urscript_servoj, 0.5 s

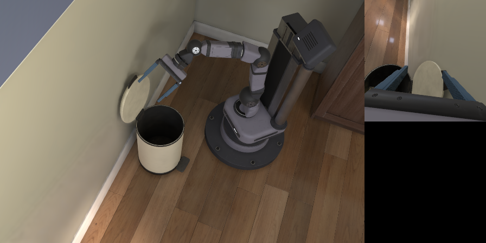R joints 20 -4 89 26 50 -73, 566 -89 612, 77 7 -63, 46 -75 48, 111. Torso joints 110. Camera 912 868 1967, -26 -47 -85, -92 40 6
servoj([0.3543, -0.0670, 1.5552, 0.4579, 0.8677, -1.2683])
rq_move(34)
set_torso([0.110])

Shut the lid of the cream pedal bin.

servoj([0.4235, 0.1031, 1.2497, 0.4728, 1.0459, -1.3826])
